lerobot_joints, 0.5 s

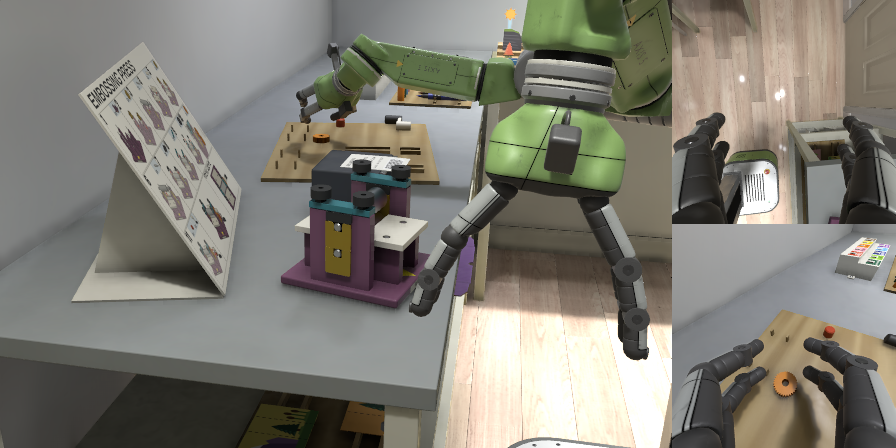R joints 2 -6 52 52 112 74 -51, 645 -383 876, 51 -68 -53, -80 -61 0, 44, tips 18 -30 146, 18 30 146, -18 30 146, -18 -30 147. L joints 69 -19 92 47 129 135 -123, 246 628 969, 8 23 -97, 99 -7 7, 126, tips 18 74 147, 18 -74 147, -18 -74 147, -18 74 147. Torso joints 675. Base. Camera 276 1134 1229, 20 -91 -36, -98 -22 0
{"right_j1.pos": 2.2, "right_j2.pos": -6.0, "right_j3.pos": 51.7, "right_j4.pos": 52.4, "right_j5.pos": 111.8, "right_j6.pos": 73.7, "right_j7.pos": -51.0, "right_grip.pos": 35, "right_thumb_x.pos": 18.0, "right_thumb_y.pos": -29.7, "right_thumb_z.pos": 146.1, "right_index_x.pos": 18.4, "right_index_y.pos": 29.9, "right_index_z.pos": 146.5, "right_middle_x.pos": -18.4, "right_middle_y.pos": 30.1, "right_middle_z.pos": 146.4, "right_ring_x.pos": -18.4, "right_ring_y.pos": -30.0, "right_ring_z.pos": 146.6, "left_j1.pos": 69.0, "left_j2.pos": -18.7, "left_j3.pos": 92.1, "left_j4.pos": 47.4, "left_j5.pos": 129.2, "left_j6.pos": 135.4, "left_j7.pos": -123.4, "left_grip.pos": 100, "left_thumb_x.pos": 18.4, "left_thumb_y.pos": 74.0, "left_thumb_z.pos": 146.6, "left_index_x.pos": 18.4, "left_index_y.pos": -74.1, "left_index_z.pos": 146.5, "left_middle_x.pos": -18.4, "left_middle_y.pos": -74.1, "left_middle_z.pos": 146.5, "left_ring_x.pos": -18.4, "left_ring_y.pos": 74.1, "left_ring_z.pos": 146.5, "t1.pos": 674.7, "forward.pos": 0.0, "left.pos": 0.0, "turn_left.pos": 0.0}

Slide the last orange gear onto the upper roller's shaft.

{"right_j1.pos": 2.2, "right_j2.pos": -4.9, "right_j3.pos": 46.8, "right_j4.pos": 50.7, "right_j5.pos": 110.9, "right_j6.pos": 68.6, "right_j7.pos": -44.8, "right_grip.pos": 35, "right_thumb_x.pos": 18.0, "right_thumb_y.pos": -29.9, "right_thumb_z.pos": 146.2, "right_index_x.pos": 18.4, "right_index_y.pos": 29.9, "right_index_z.pos": 146.2, "right_middle_x.pos": -18.4, "right_middle_y.pos": 30.7, "right_middle_z.pos": 146.1, "right_ring_x.pos": -18.4, "right_ring_y.pos": -30.7, "right_ring_z.pos": 146.0, "left_j1.pos": 69.0, "left_j2.pos": -18.7, "left_j3.pos": 92.1, "left_j4.pos": 47.4, "left_j5.pos": 129.2, "left_j6.pos": 135.4, "left_j7.pos": -123.4, "left_grip.pos": 100, "left_thumb_x.pos": 18.4, "left_thumb_y.pos": 74.0, "left_thumb_z.pos": 146.6, "left_index_x.pos": 18.4, "left_index_y.pos": -74.1, "left_index_z.pos": 146.5, "left_middle_x.pos": -18.4, "left_middle_y.pos": -74.1, "left_middle_z.pos": 146.5, "left_ring_x.pos": -18.4, "left_ring_y.pos": 74.1, "left_ring_z.pos": 146.5, "t1.pos": 674.7, "forward.pos": 0.0, "left.pos": 0.0, "turn_left.pos": 0.0}
